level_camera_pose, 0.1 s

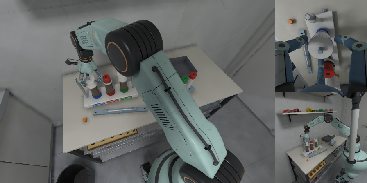R -277 545 464, -17 98 -5, 47 12 88, 70, tips 0 -43 147, 37 22 146, -38 21 146. Base. Head -19 55. Camera 747, 0 82 57, 100 0 0
R431636366483598495547512588070t500500500i500500500m500500500 B500500500 E500500

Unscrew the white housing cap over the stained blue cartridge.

R431636366483598495583517553070
